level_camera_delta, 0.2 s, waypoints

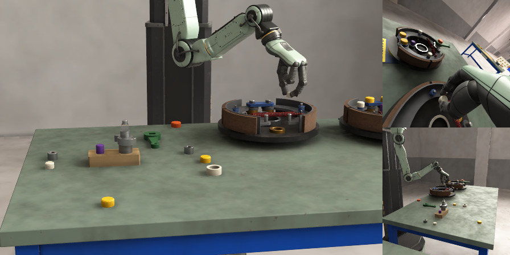R 319 383 1892, -2 100 0, 75 1 -66, 13, tips 19 38 149, 31 71 151, 8 71 149, -14 52 67. Base. Camera 1349, 0 26 97, 100 0 0

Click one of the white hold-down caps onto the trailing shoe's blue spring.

R537515505499501499487t505528490i497482493m499488495r500500500 B500500500
